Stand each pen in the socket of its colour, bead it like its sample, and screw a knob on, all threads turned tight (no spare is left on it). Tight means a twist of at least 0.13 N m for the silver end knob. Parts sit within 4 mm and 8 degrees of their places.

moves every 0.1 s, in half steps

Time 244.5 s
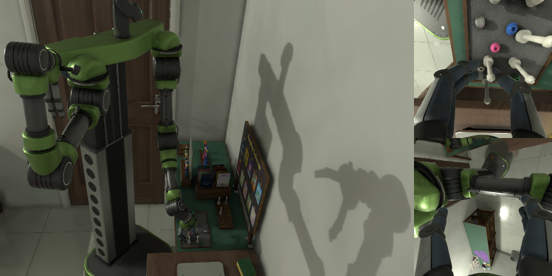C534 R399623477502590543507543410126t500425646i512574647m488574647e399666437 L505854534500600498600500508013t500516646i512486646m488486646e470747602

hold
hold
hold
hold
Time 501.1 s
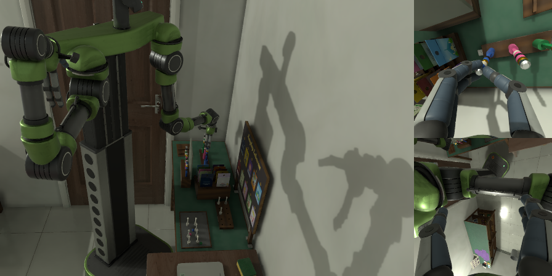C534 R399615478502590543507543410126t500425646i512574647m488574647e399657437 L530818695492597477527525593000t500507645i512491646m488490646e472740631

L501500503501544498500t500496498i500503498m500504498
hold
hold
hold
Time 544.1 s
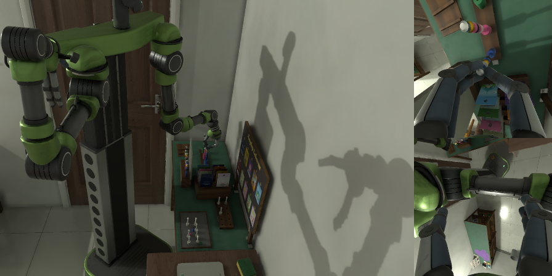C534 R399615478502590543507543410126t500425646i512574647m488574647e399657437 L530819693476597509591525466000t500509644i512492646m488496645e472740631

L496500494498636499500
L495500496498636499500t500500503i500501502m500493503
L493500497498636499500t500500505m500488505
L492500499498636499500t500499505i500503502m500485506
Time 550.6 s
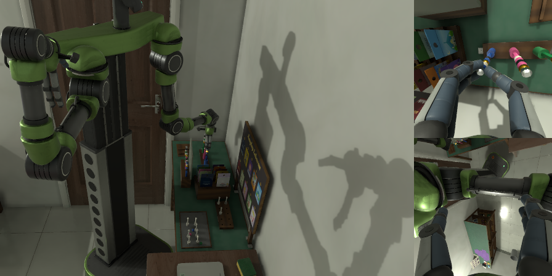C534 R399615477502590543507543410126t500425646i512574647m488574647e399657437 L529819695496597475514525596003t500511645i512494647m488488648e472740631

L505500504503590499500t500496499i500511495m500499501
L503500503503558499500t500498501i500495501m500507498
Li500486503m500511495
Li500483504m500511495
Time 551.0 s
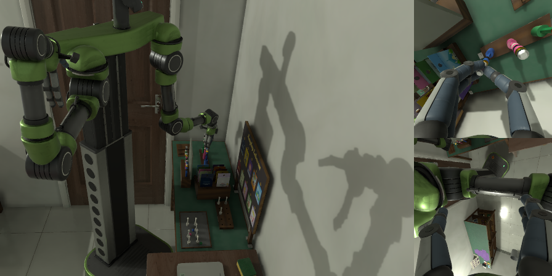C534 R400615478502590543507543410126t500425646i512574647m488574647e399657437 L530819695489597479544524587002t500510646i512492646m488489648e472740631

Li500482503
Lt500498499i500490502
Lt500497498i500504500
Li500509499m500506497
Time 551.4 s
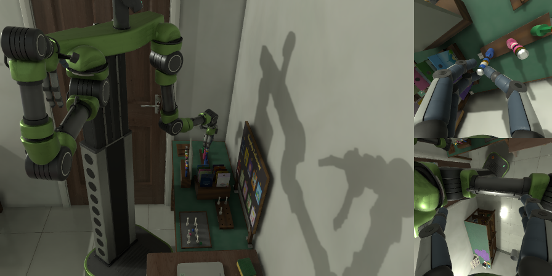C534 R399615478502590543507543410126t500425646i512574647m488574647e399657437 L530819695489597479545524586006t500510646i512483649m488490647e472740630

Lt500499500i500503500m500503499
Lt500501501i500495500m500499500
Lt500502501i500492500m500498500
Lt500504500i500492500m500497500
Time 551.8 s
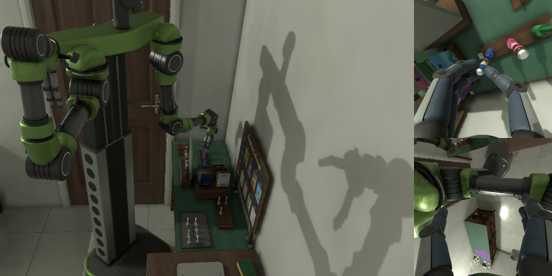C534 R399615478502590543507543410126t500425646i512574647m488574647e399657437 L530819695489597479545524586010t500511646i512480648m488488647e472740630

Lt500505500i500493500m500497499
Lt500510499i500494499m500492499
Lt500508500i500499499m500494500
Lt500504500i500504499m500496500
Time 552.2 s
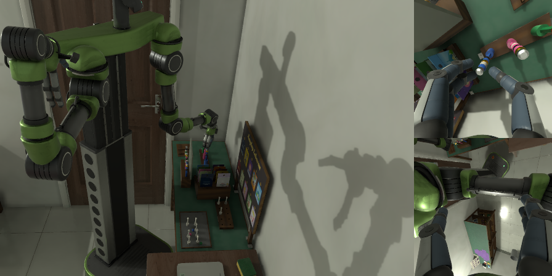C534 R399615478502590543507543410126t500425646i512574647m488574647e399657437 L530819695489597479545524586024t500520646i512475647m488482647e472740630

Lt500499500m500501500
L499500502500486500500t500498499i500502499m500501500
L499500502498466499500i500505500
L495500502498428499500i500504500
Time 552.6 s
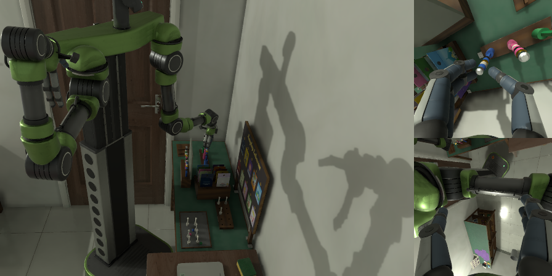C534 R399615478502590543507543410126t500425646i512574647m488574647e399657437 L530819695491597477536524590020t500518645i512480647m488482647e472740631

L493500501498392499500
L490500502500366500500
L490500502502354501500
L489500500502348501500
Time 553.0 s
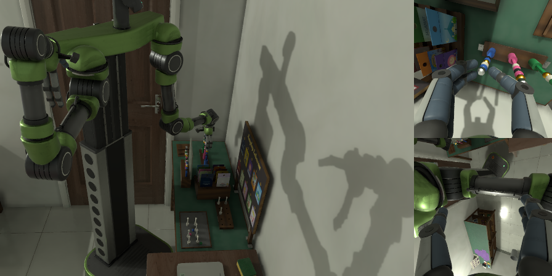C534 R399615478502590543507543410126t500425646i512574647m488574647e399657437 L529819695508597476470525592019t500518645i512482647m488482647e472740631

L490500498502346501500
L490500498500346500500
L493500497499346502500
L493500495499346502500
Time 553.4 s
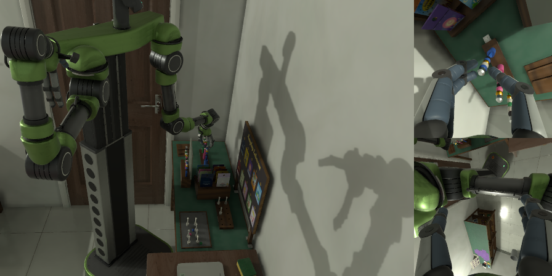C534 R399615478502590543507543410126t500425646i512574647m488574647e399657437 L528819694523597490412525539019t500518645i512482647m488482647e473740632

L496500494499346502500
L499500493499346502500
L501500494500348500500
L502500494500348500500
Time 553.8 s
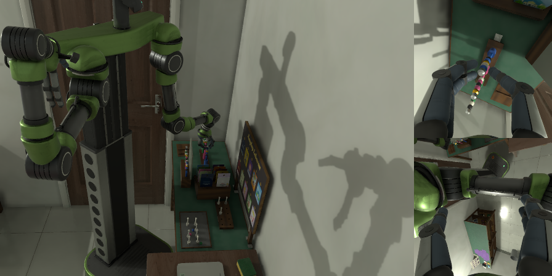C534 R399615478502590543507543410126t500425646i512574647m488574647e399657437 L528819693523597511412525461019t500518645i512482647m488482647e474740633

L502500494498348499500
L504500495497346501500
L504500495497346501500
L505500498497346501500
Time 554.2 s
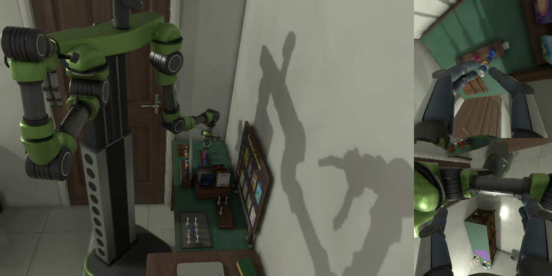C534 R399615478502590543507543410126t500425646i512574647m488574647e399657437 L529819693507597524469525408019t500518645i512482647m488482647e474740634

L507500499498346499500
L508500501498346499500
L507500503499346497500
L507500505499346497500
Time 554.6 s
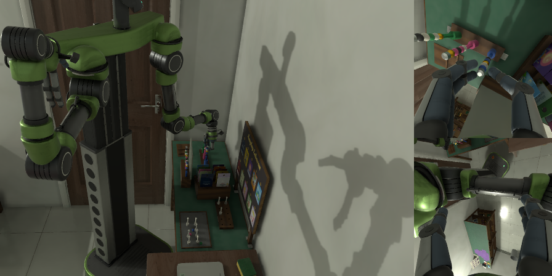C534 R399615478502590543507543410126t500425646i512574647m488574647e399657437 L530819693487597522547526416019t500518645i512482647m488482647e474740633

L506500507499346497500
L505500509499346497500
L503500508499346497500
L501500509501346498500
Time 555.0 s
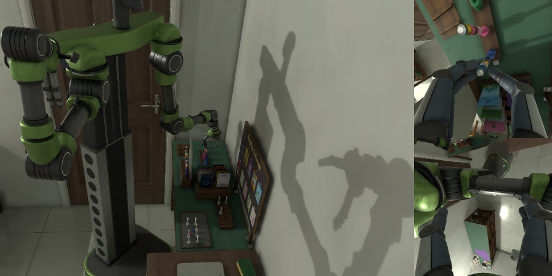C534 R399615478502590543507543410126t500425646i512574647m488574647e399657437 L530819694475597505594525479019t500518645i512482647m488482647e473740632

L501500509501348498500
L501500509501370498500
L501500507501398498500
L500500504501436498500
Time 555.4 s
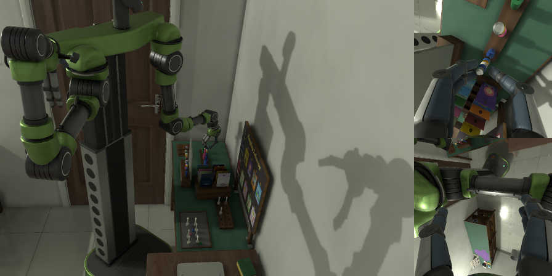C534 R399615478502590543507543410126t500425646i512574647m488574647e399657437 L530819695478597489586525544019t500518645i512482647m488482647e472740631

L500500504501466498500
hold
L499498502
L499500502500498500500
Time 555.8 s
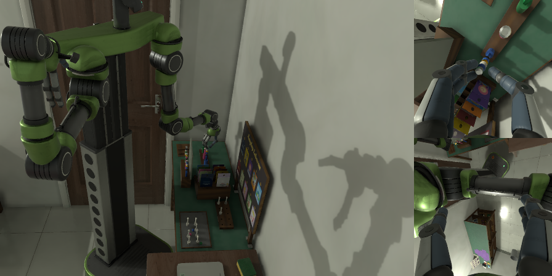C534 R399615478502590543507543410126t500425646i512574647m488574647e399657437 L531819695480597487582524552019t500518645i512482647m488482647e472740631

hold
L499500502
Lt500496501i500505500m500505500
Lt500491501i500510500m500510500
hold
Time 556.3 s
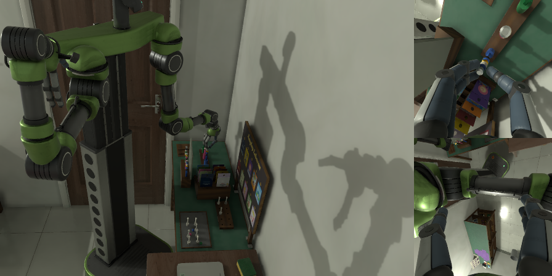C534 R399615478502590543507543410126t500425646i512574647m488574647e399657437 L531819695480597487582524552007t500513646i512488647m488488647e472740631

hold
Lt500496499i500503499m500504499
Lt500495497i500504498m500505498
Lt500493497i500505498m500506498
Lt500492496i500506497m500508497
Lt500491497i500507497m500508497
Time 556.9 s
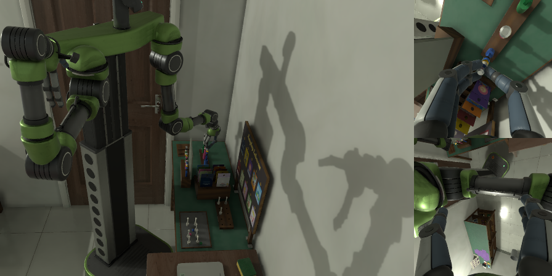C534 R399615478502590543507543410126t500425646i512574647m488574647e399657437 L531819695480597487582524552001t500510645i512491647m488492647e472740631

Li500508497m500508497
hold
hold
L500500500500516500500
L499500497500538500500
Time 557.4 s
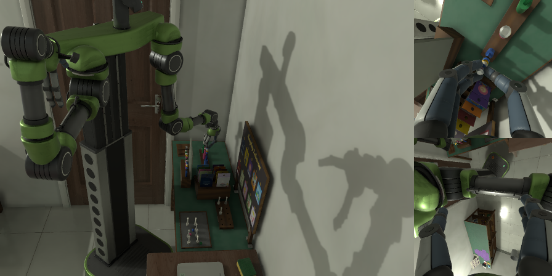C534 R399615478502590543507543410126t500425646i512574647m488574647e399657437 L531819695480597487582524551000t500509645i512491647m488494646e472740631

L500500496499572502500
L501500494499600502500
L501500494500622500500t500501500i500502499m500497500
L501500494498632499500i500503499m500493501
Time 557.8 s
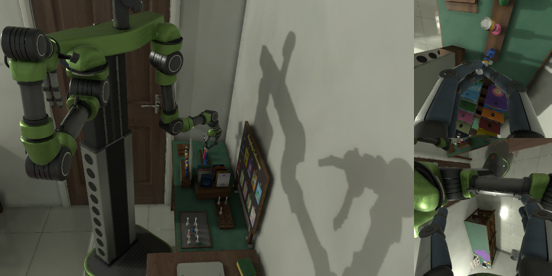C534 R399615478502590543507543410126t500425646i512574647m488574647e399657437 L531819694475597498596525510000t500509646i512490647m488495646e472740631

L498500495498636499500t500501500i500504498m500490502
L496500494498636499500i500507497m500488503
L496500494498636499500t500498499i500509496m500491503
L494500493498636499500t500496499i500508497m500498502
